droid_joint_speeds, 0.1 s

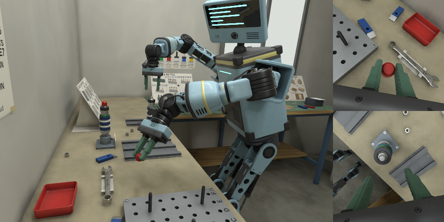R joints 140 8 -125 72 131 -76 159, 543 -56 258, 1 0 -100, 94 -34 1, 60. L joints 116 60 -117 86 47 -60 -93, 614 532 127, 53 48 -70, 67 -74 0, 24. Torso joints 475. Base. Camera 619 1209 463, -13 -96 -26, -99 12 4

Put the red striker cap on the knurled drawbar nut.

[0.18, 0.43, -0.29, 0.42, 0.02, 0.15, -0.21, 0.46, 0.07, -0.02, 0.05, 0.57, -0.09, -0.16, 0.06, 0.91, 0.014, 0.000, 0.000, 0.00]
